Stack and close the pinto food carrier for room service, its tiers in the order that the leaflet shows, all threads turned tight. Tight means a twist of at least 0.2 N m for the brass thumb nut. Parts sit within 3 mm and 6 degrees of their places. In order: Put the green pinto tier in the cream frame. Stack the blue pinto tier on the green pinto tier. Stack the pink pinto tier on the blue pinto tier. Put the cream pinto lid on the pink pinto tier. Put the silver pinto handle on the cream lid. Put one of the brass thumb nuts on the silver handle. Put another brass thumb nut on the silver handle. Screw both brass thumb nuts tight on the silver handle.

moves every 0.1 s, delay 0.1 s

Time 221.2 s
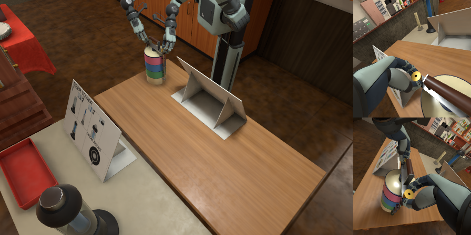C551 R461683544537593507519500402021t513522604i520556606m505555606r492534555e473620626 L487682517464592486466501594020t513478605i520446606m505445605r492467555e540595538

Rt500501500i500498500m500498499 Lm500502500
Rt500507498i500494499m500497498r500500499 Lt500494498i499505498m500501499
Rt501513496i500492498m500495497r500500497 Lt501487497i499508499m500502499r500500498
Rt501514496i499493498m500494497 Li499507499m500503499
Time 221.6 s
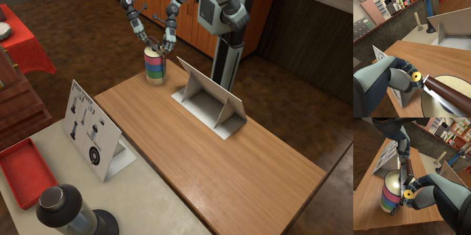C551 R461683544537593507519500402018t513523604i520554605m505553605r492534554e473620625 L487682517464592486466501594018t512478604i520447605m505447605r492467555e540595538

Rt501511497i499495499m500494498 L501499500m500503499r500500497
R501499500t500509498i499496499m500495498r500500498 L501499500500501500500i499507498
R501499500500508500500r500500498 L501500499500509501500r500500498
R500499501501520500500r500500498 L501500499501520501500t501488497r500500498
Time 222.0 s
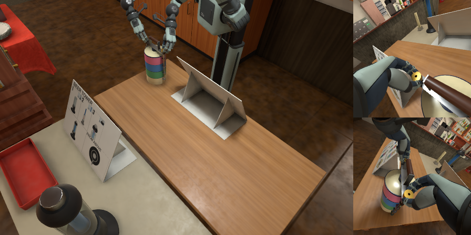C551 R461683544537593506518500402018t513523604i520554605m506553605r492534551e473619627 L487682517464592487469501595017t512477604i520447606m505447605r492466552e542594536

R500499503501533500500r500500498 L501500498501534500500m500503499r500500498
R500499503500545501500 L501500497500546500500t502488497i499508498r500500498
R501499504500548501500r500501498 L500500497500549500500t502487496m500504498r500500498
R501499504500544500500t501511497i499494499m499494498e507487513 L499500498501545500500t502486496i498509497m500505498r500499498
